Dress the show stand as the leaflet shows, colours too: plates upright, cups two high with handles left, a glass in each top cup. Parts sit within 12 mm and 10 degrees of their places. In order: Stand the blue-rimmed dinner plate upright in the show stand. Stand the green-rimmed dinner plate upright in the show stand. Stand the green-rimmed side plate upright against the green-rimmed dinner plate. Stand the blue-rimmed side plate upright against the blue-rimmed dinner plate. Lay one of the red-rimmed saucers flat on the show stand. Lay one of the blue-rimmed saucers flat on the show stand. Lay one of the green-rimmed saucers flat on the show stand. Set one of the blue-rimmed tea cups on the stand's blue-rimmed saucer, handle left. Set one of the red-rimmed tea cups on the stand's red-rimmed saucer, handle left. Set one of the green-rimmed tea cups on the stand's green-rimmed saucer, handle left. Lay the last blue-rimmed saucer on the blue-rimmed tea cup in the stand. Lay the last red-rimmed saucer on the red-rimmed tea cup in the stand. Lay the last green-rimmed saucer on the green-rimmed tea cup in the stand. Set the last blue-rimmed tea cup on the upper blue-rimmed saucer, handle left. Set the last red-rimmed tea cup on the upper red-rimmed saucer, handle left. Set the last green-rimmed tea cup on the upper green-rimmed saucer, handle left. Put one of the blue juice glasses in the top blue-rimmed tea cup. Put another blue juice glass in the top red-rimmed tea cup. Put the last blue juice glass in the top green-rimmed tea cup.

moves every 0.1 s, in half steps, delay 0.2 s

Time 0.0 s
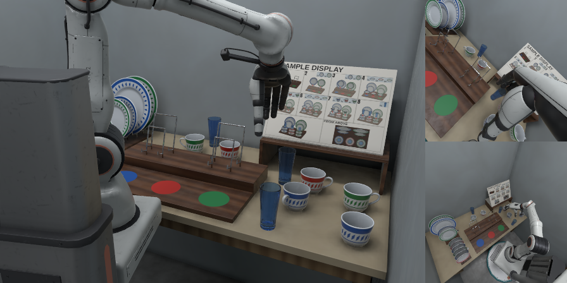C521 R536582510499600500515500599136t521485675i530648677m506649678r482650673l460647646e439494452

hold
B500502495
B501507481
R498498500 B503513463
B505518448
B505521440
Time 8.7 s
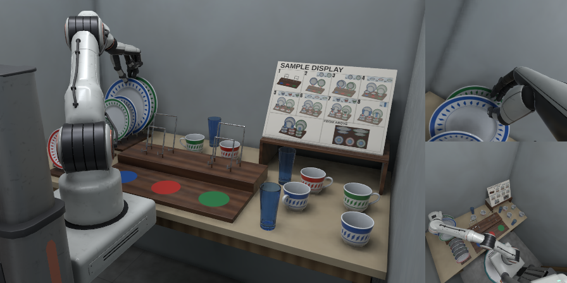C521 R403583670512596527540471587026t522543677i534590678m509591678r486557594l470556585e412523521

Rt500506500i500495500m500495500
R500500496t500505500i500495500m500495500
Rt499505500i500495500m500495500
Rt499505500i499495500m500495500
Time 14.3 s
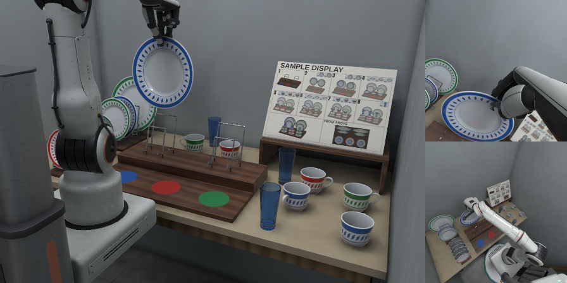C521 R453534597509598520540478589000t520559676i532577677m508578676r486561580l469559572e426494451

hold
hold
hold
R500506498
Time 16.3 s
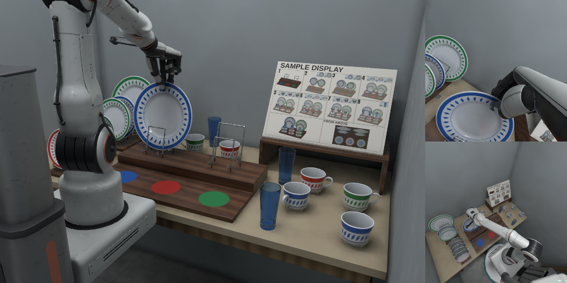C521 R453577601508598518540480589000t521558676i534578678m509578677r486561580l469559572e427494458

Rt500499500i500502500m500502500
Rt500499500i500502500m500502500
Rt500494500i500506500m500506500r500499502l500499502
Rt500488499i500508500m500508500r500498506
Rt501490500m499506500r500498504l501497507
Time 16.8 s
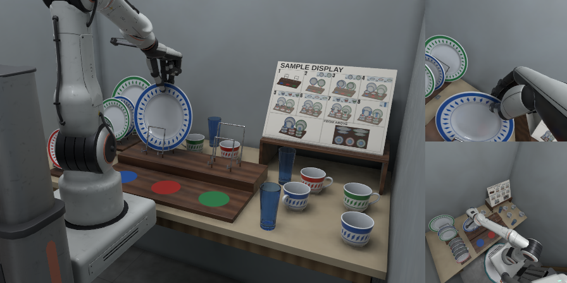C521 R453577601508598519540480589004t521555676i534580678m510580677r486561580l469559572e427494458

Rt500495500r500498509l501499504
R500498498l502497505
R500492498r500499506l501498504
R500484500r500500503l501498504
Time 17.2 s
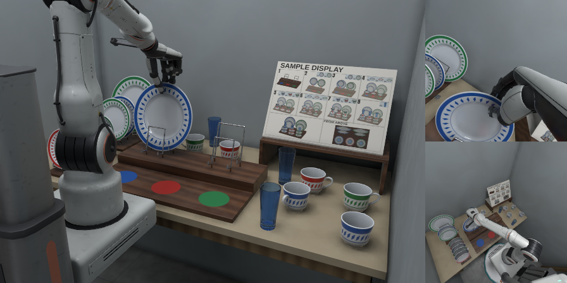C521 R453578601508598519540480589022t521544676i534588678m509588677r486558586l469557578e427494458

R502470500r500500502
R502458502l500501502
R499450508r500500501
R494452518t500498500i500502500m500502500
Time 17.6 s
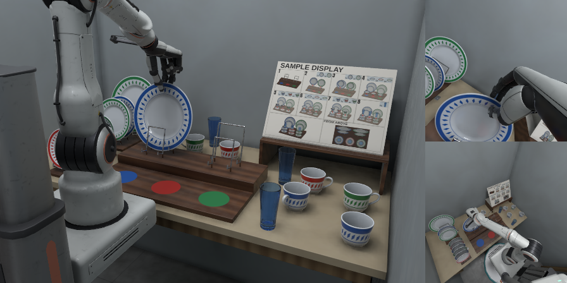C521 R453575602508598519540480589022t521545676i534588678m509588677r486557593l470554583e427494458

R482462538502500498500l500500501
R468474557
R456492576502500498500
R451502586504500498500
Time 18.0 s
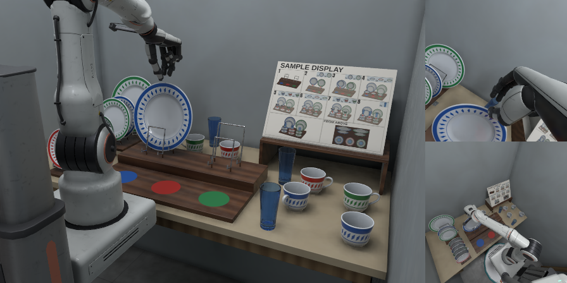C521 R452565606509598519540479589025t521543676i534589678m509589677r486557594l469555584e427494460

R449510589
R449512591506500499500
R451514592
R449514591508498499500
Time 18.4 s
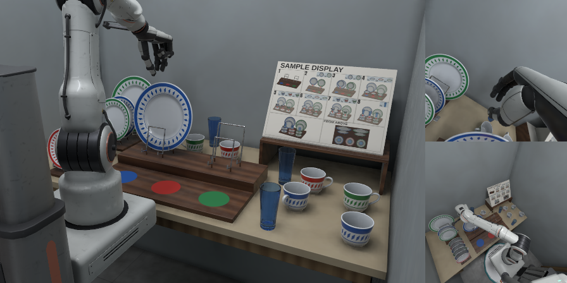C521 R441565624510598520540478589026t521543676i534590678m509590677r486557594l469555585e427496477

R449512589508498499500
R449514588508500497500
R449514588508500497500
R449516588510500499500
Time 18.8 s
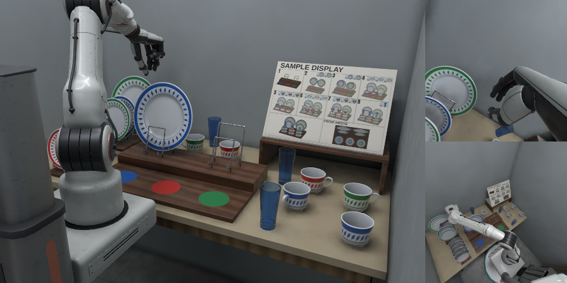C521 R430568645511597523540475588026t521543676i534590678m509590677r486557594l469555585e424503496

R449516588510500499500
R447518587510500497500
R450518582510500497500
R457518570510500497500
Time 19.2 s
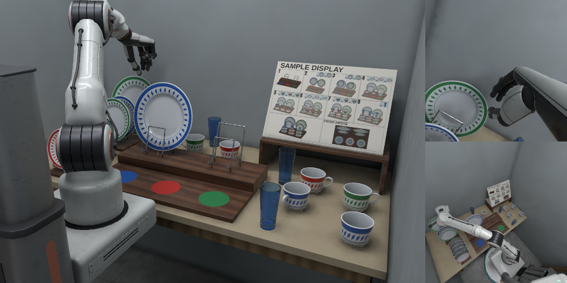C521 R419572664512596526540471587026t521543676i534590678m509590677r486557594l469555585e418515513

R471514549
R483508530506500499500
R495500514
hold
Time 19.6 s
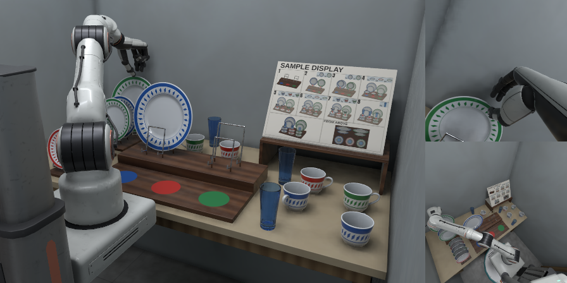C521 R409577679515594530539466586026t521543676i534590678m509590677r486557594l469555585e413531527

hold
hold
R500504496502500500500
R498512496
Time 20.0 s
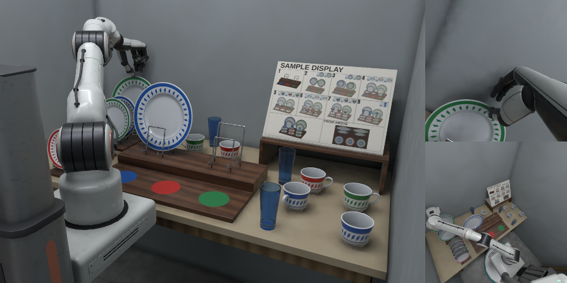C521 R408577682515594532539465585026t521543676i534590678m509590677r486557594l469555585e412533529

R498522496502498500500
R499532494
R501534494
R500530498t501502500i500498500m500498500
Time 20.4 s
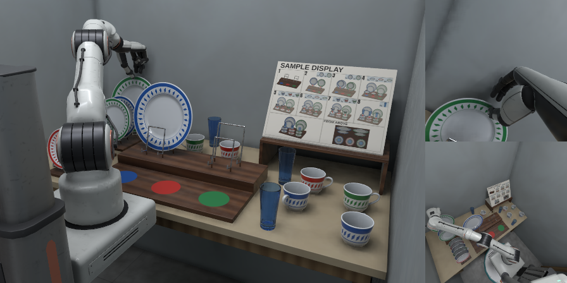C521 R408580681515593533539464585026t521543676i534590678m509590677r486557594l469555585e412532528

R502518498t501504500i500496500m500496500
R502510498
R500502496t500503500i500496500m500496500
Rt500503500i500496500m500496500
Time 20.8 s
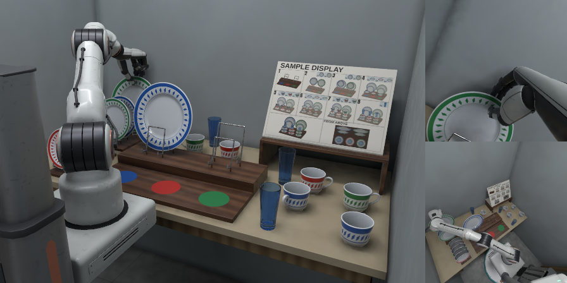C521 R408587681515593533538464585022t521544676i534588678m509588677r486557594l469555585e412532528

Ri500496500m500496500
Rt500503500i500496500m500496500
Rt500503500i500496500m500496500
Rt500503500i500496500m500496500
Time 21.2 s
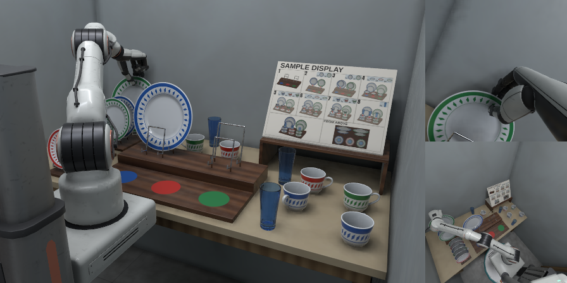C521 R408588681515593533538464585013t522548676i534583678m509583677r486557594l469555585e412532528

Rt500503500i500495500m500501500
Rt499503500i500501500
Rt499503500
Rt500504500
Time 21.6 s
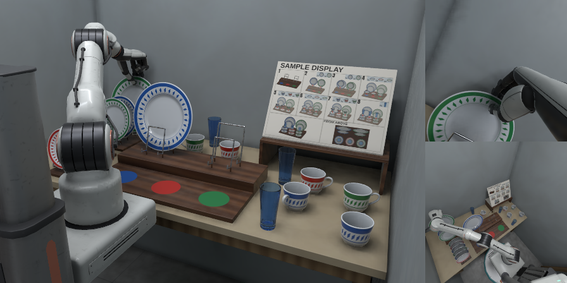C521 R408588681515593533538464585006t522552676i534579678m509580678r486557594l469555585e412532528

hold
Rt500504500
R502496498t501506498i499496499m500497499r500500499l501501499
Rt502520492i498489496m499490496r500500496l501501497
Rt504533485i496483493m499484492l501501496
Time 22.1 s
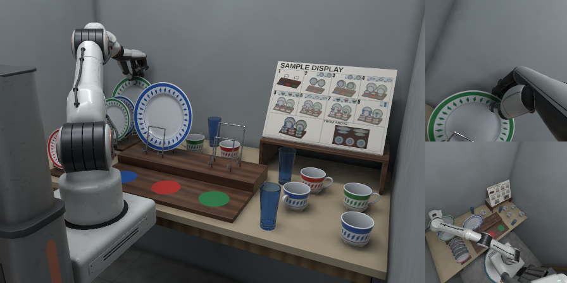C521 R408588681515593533538464585004t521556677i534581678m509582678r486557594l469555585e412532528

R502492496t505536483i496483493m499484492r500500496l501501496
R500484496i496482493r500500496l501501496
R501468492i497482493r500500496
R499448490r500501496l500501497
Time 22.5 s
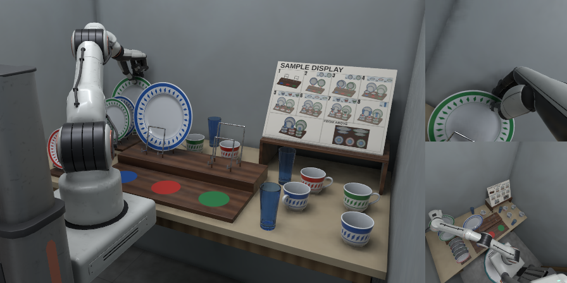C521 R408588681515593533538464585000t521559675i533578677m509579677r486557589l470557580e412532528

R497430488r500501496l500501497
R497416490500502500500
R499412490t504535483r499501496l500501497
R505414488
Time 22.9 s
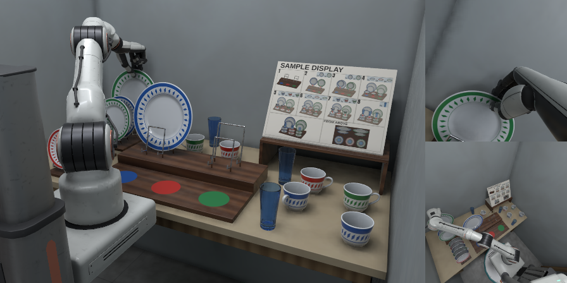C521 R407578680515593533539464585000t521558676i533577677m509578677r486558584l470558576e412530526

R518420478498498502500
R534422465i497484493r500502498l500501499
R555428453498496502500
R570438446498496502500
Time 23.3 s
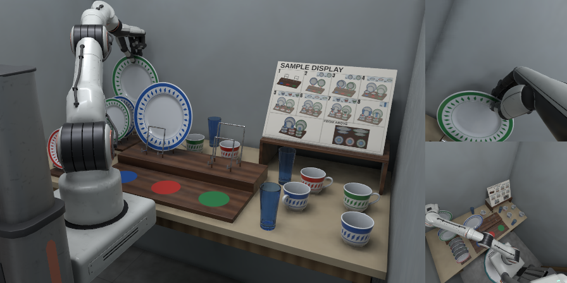C521 R410561677514594532539465585000t521558676i533577677m509578676r486559581l469559573e413529526

R584448442496498502500
R586456438496498502500
R585462436496498502500
R585466432496498502500
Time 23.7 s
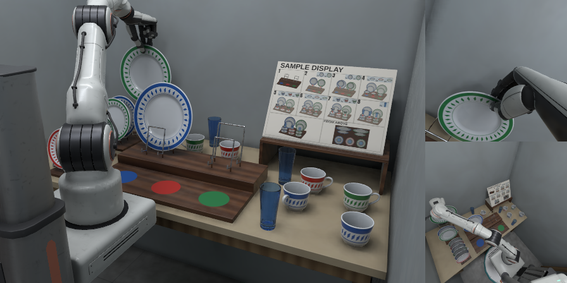C521 R425549666512595530537467587000t521558676i534576677m509578676r486560580l469560573e420516515

R583468428496498502500
R581472428494498501500
R582474426494500501500
R580476425494500503500
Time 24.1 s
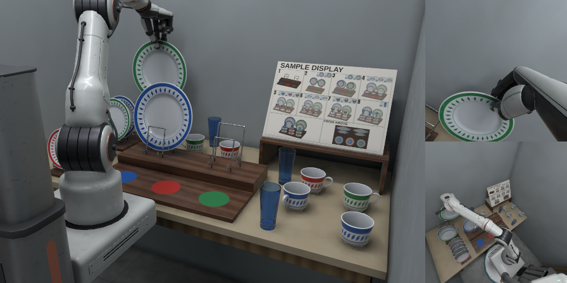C521 R443543652510595528536470588000t521558676i534576677m509578676r486560580l469560573e427506501

R580476423494500501500
R580476423494500501500
R580478423494500501500
R580478421494500501500
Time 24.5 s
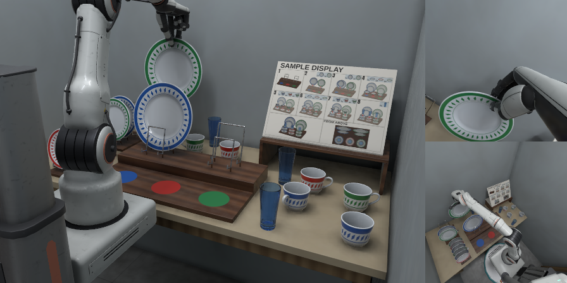C521 R460539636509596525536474589000t521558676i534576677m509578676r486560580l469560573e431500488

R578480421
R576480421496502500500
R576482419
R576484419496502500500
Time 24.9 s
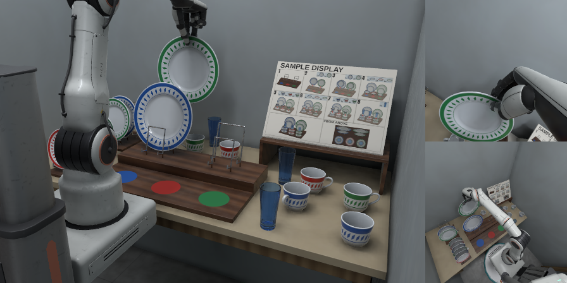C521 R477536620508597523536476590000t521558676i534576677m509578676r486560580l469560573e433496477

R574486417496502500500
R572488417496504500500
R569490414
R565494412
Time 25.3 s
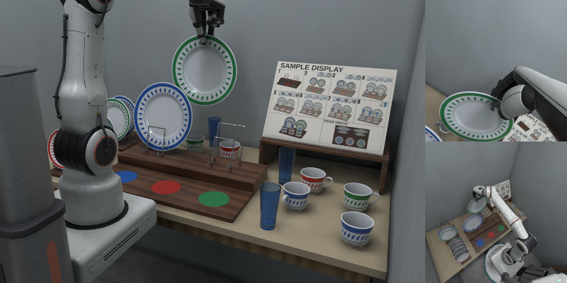C521 R494533603508597521537478590000t521558676i534576677m509578676r486560580l469560573e433495468

R561498409498504498500
R555504409
R549506412496504500500
R542506420
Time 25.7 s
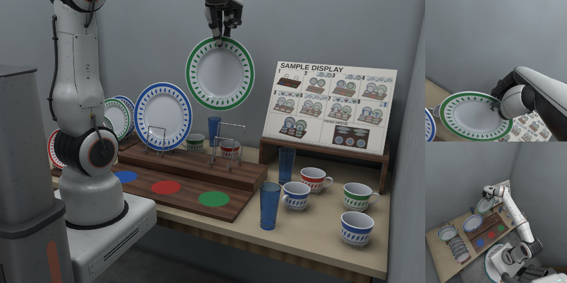C521 R508533584509597521539477589000t521558676i534576677m509578676r486560580l469560573e430494460

R528504440
R516502463
R506500482
Ri497486494r499501499
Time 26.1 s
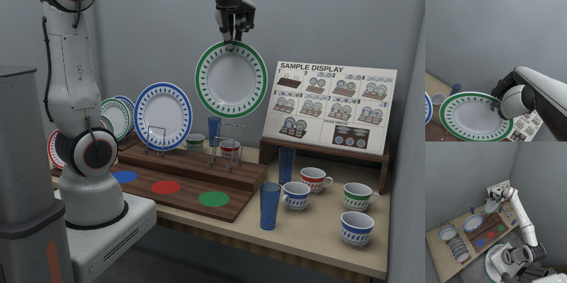C521 R516535569509598520540478589000t521558676i534576677m509578676r486560580l469560573e426494455

hold
hold
hold
hold
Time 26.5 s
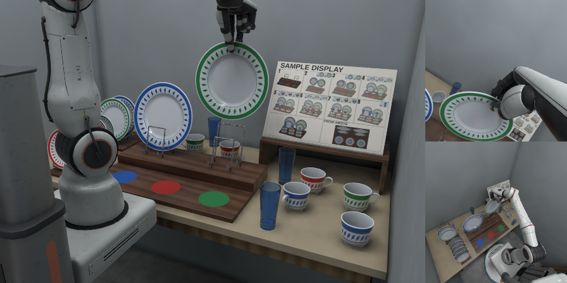C521 R516536568509598519541479589000t521558676i534576677m509578676r485561579l469560572e425494455

R498494500
hold
hold
R498496498
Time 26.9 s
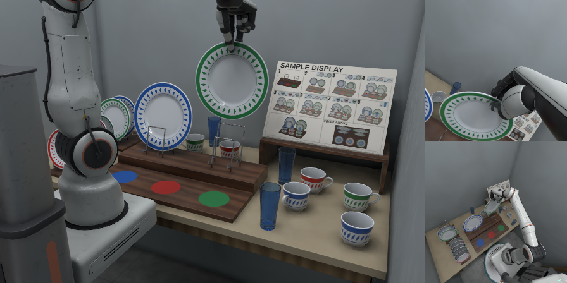C521 R516535568509598519541479589000t521558676i534576677m509578676r485561579l469560572e425494455

hold
R498498498
R498506498500502500500
R496520498
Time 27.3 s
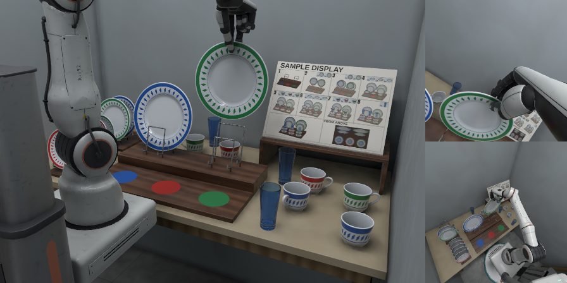C521 R516536568509598519541479589000t521558676i534576677m509578676r485561579l469560572e425494455

R496540498500504500500
R496556498500504500500
R496566500500504500500
R496566502500504500500
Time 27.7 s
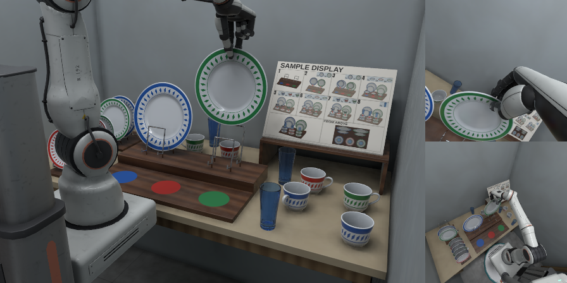C521 R516543568509598519543479588000t521558676i534576677m509578676r485561579l469560572e425494454

R498564502
R502564504
R504564504
R503564506
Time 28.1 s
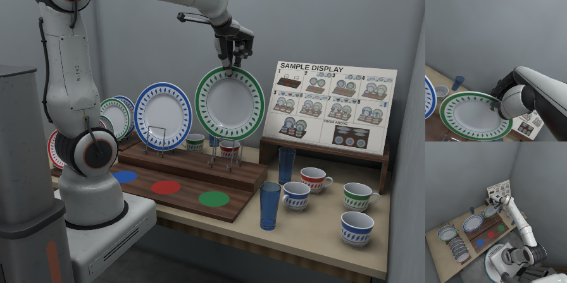C521 R515558569509598518545480587000t521558676i534576677m509578676r485561579l469560572e424494454

R503560508
R505552511
R505538511
R503526508t503527488i497489496m499489495
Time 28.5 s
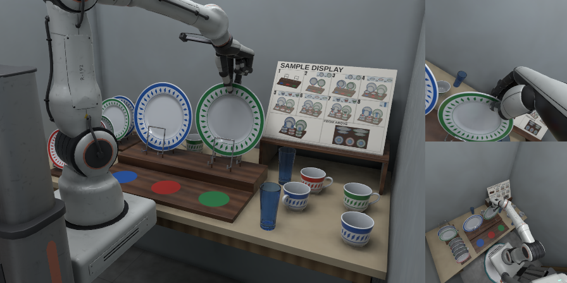C521 R516572571509598518545480587000t521558676i534576677m509578676r485561579l469560572e427494456

R502514504t501509497i499496499m500496498
R500504500502500500500t500499500i500501500m500500499
Rt500499500m500501500
Rt500499500i500502500m500501500
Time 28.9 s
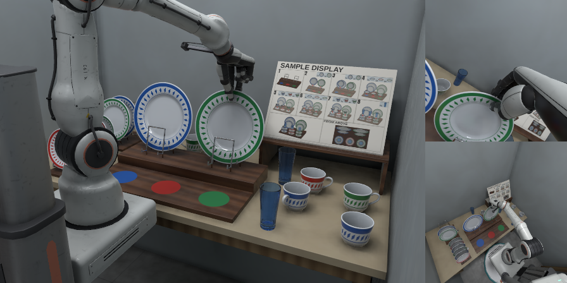C521 R517577572509598518545480587000t521557676i534577678m509579677r485561579l469560572e430494459

R498500500t500498500i500502500m500502500
Rt500493500i500506500m500505500r500499502l500499502
Rt500489500i500508500m500509500l500500504
Rt500492501m500506501r500498508l500498505
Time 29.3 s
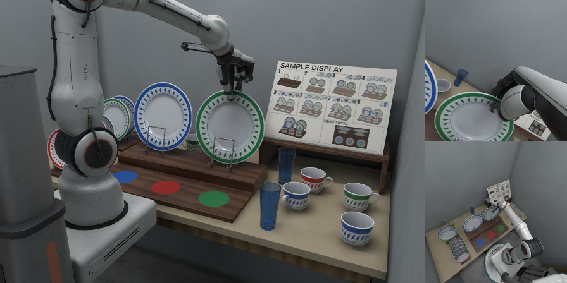C521 R517578573509598519545479587005t521555676i534580677m509581677r485561579l469560572e430494459

Rr500498506l502497508
Rr500499504l502496505
R500492498r500498505l501499503
R502482500l500500503
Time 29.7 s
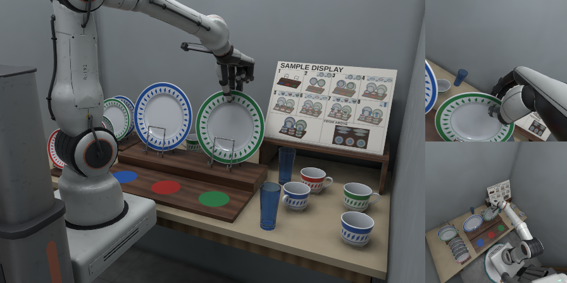C521 R517578573509598519545479587021t521545677i534587678m509588678r486558587l469557580e430494459

R502466502r500500503
R500454504r500500503
R493448509r500501502l501499501
R482454516498500500500
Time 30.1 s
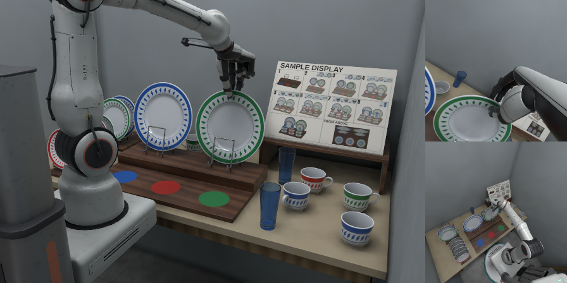C521 R517573573509598519545479587021t521545677i534588678m509588678r486557592l469556584e429494459

R459468532
R435482548
R416494558498498500500
R410502562
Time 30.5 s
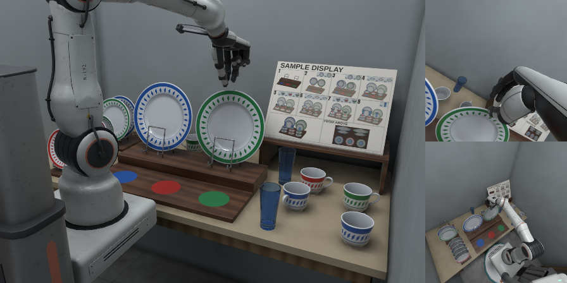C521 R511564579509598518545480587021t521545677i534588678m509588678r486557593l470555584e428494458

R409506564500498502500
R407510563
R409510564502498502500
R407510563502496502500
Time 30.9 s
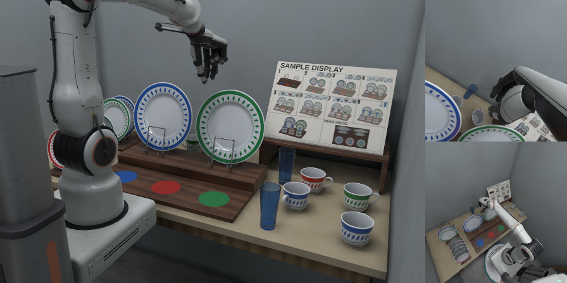C521 R492565592509598516544481588021t521545677i534588678m509588678r486557593l470555584e428494459

R410512562
R408516559
R406516557
R404516555502498500500t501499500
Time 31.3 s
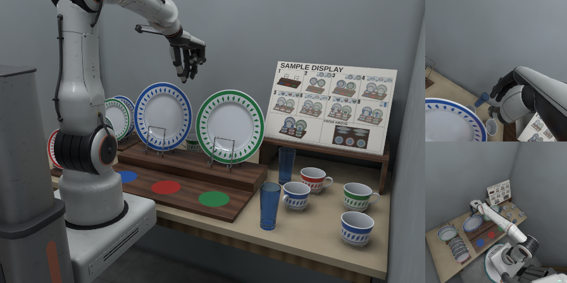C521 R472568606508598516542482589021t521545677i534588678m509588678r486557593l470555584e429494464

R404518555
R405522551504498502500
R403526549504498502500
R403528545504498500500
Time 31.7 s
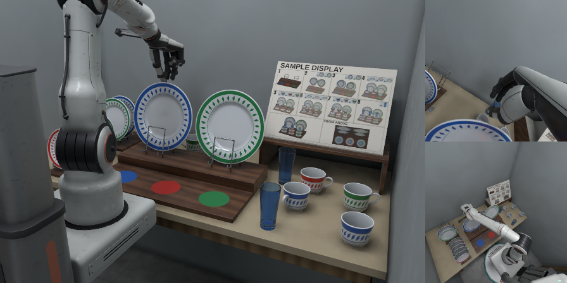C521 R451572618509598517542481589022t522544677i534588678m509588678r486557593l470555584e429495473

R403528543504498498500
R401530543
R402530541504498500500
R404532539506498501500
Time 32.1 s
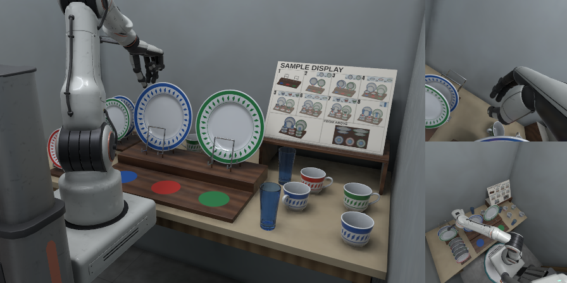C521 R430579629509598518541479589022t522544677i534588678m509588678r486557593l470555584e425498483

R404532539506500499500
R404534539506500499500
R408536535506500499500
R419536530506500499500
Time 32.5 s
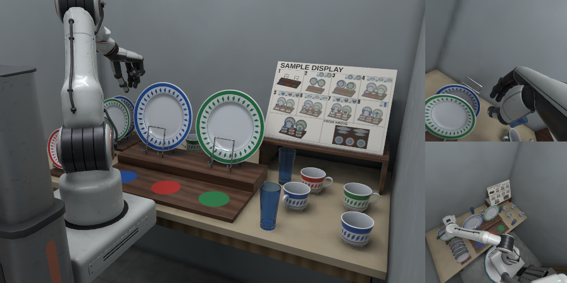C521 R408587638510597521541477588022t522544677i534588678m509588678r486557593l470555584e418503494

R440528522
R463518512504498500500
R486504503
R498498498
